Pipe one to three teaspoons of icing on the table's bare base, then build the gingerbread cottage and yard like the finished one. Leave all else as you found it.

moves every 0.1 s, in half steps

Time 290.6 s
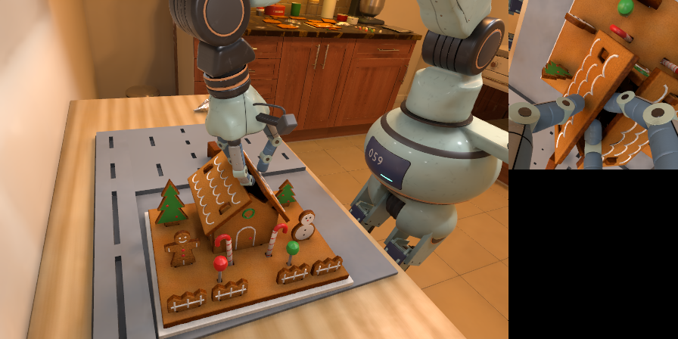C533 R506573359528595514411531467022t500481646i517509647m483509647e553474394

R496490498
R496490498
R494490499
R494490499
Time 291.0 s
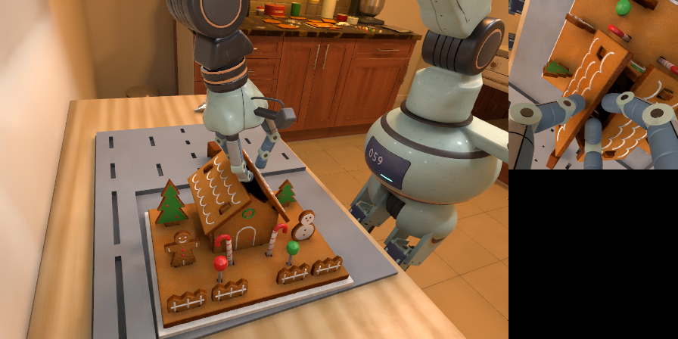C533 R505570358528595514411531467021t500482647i516509647m484509647e553474394

R494490499
R496488498
R496490498
hold
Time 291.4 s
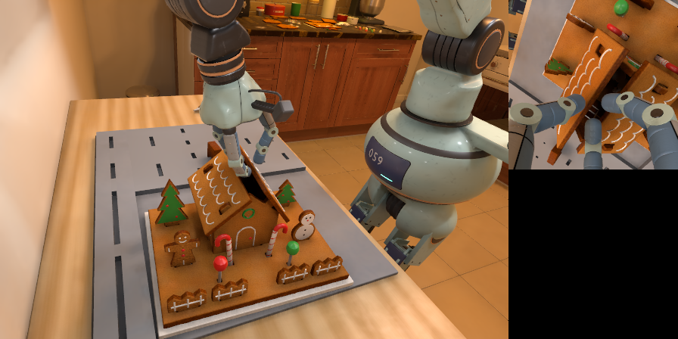C533 R504568358528595514411531467021t500482647i516509647m484509647e553474394

hold
hold
R512492511
R526484521498500504500
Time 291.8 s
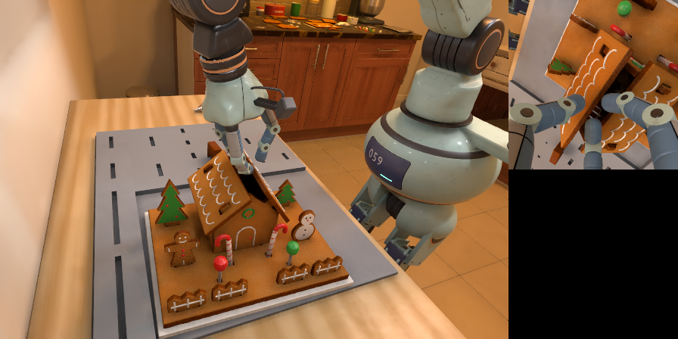C533 R505567359528595514411531467021t500482647i516509647m484509647e553472395

R537494526490500524500
R543512524480500542500
R537524516481500540500
R524528508486500526500
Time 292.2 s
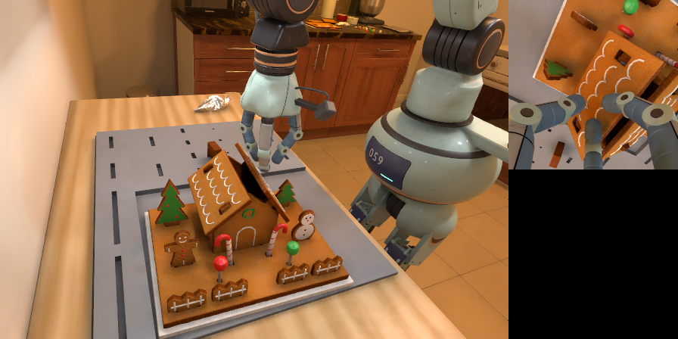C533 R512569363505600503406506465021t500482647i516509647m484509647e566456402

R510520500495500513500
hold
hold
hold
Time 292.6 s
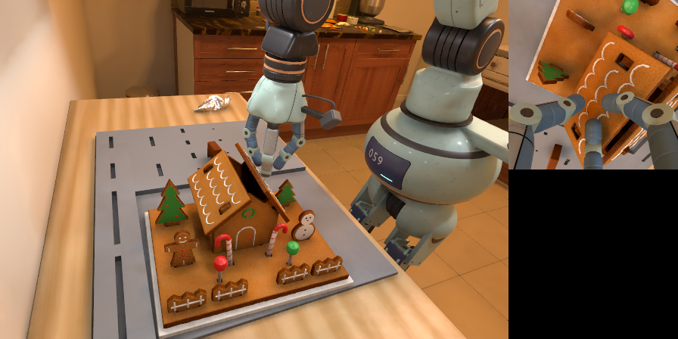C533 R513572363499600500406499465021t500482647i516509647m484509647e569454403

R497502499
R493506497
R491508497
R492506498
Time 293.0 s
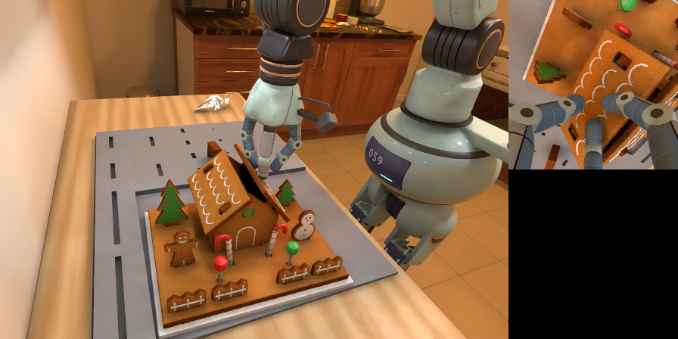C533 R512573363499600500406500465021t500482647i516509647m484509647e568455402

R493506497
R492508496
R491508497
R492506498
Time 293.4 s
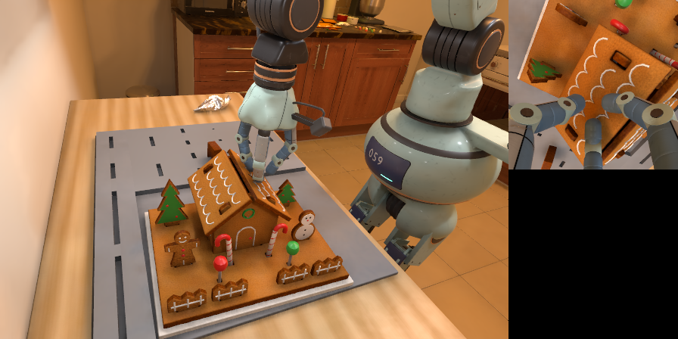C533 R510574362499600500406500465021t500482647i516509647m484509647e566456402

R493506497
hold
R500500500
Ri500502500
